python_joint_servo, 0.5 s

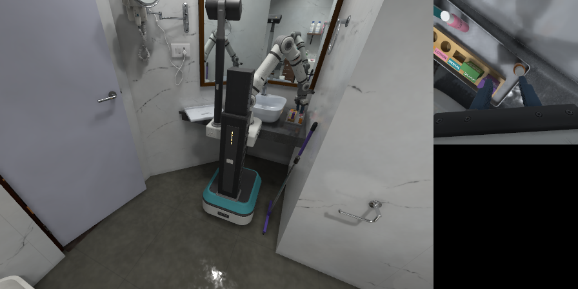R joints 48 28 114 8 25 -3, 423 -386 847, 20 -13 -97, -78 -62 -7, 44. Torso joints 427. Base. Camera -1141 -257 1434, 77 30 -56, 38 -93 3
arm.servo_j([0.839, 0.487, 1.991, 0.133, 0.434, -0.045])
arm.gripper.move(0.044)
torso.move(0.427)
base.move(0.000, 0.000, 0.000)

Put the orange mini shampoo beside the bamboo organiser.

arm.servo_j([0.837, 0.535, 1.900, -0.026, 0.566, 0.458])
